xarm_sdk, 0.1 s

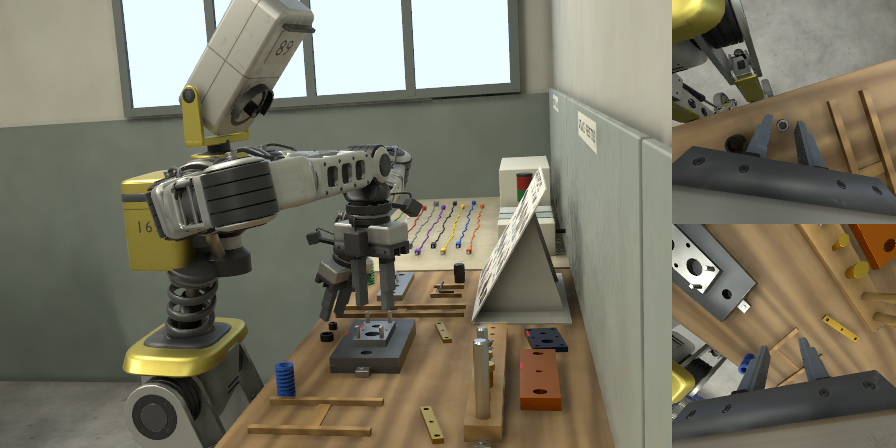R 340 -190 156, 0 0 -100, 86 -51 0, 41. L 187 168 37, -37 21 -91, 51 86 0, 32. Base. Camera 564 -1435 485, -21 96 -16, 98 21 -7
right.set_servo_cartesian([339.6, -190.1, 156.0, -180.0, 0.0, 59.6])
right.set_gripper_position(316)
left.set_servo_cartesian([187.3, 168.4, 37.2, -180.0, -25.1, 149.5])
left.set_gripper_position(244)
base.move(0.0, 0.0, 0.0)

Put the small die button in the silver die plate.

right.set_servo_cartesian([339.7, -190.2, 156.0, -180.0, 0.0, 59.6])
left.set_servo_cartesian([187.3, 168.4, 27.2, -180.0, -25.0, 149.6])
base.move(-0.1, 0.0, 0.0)
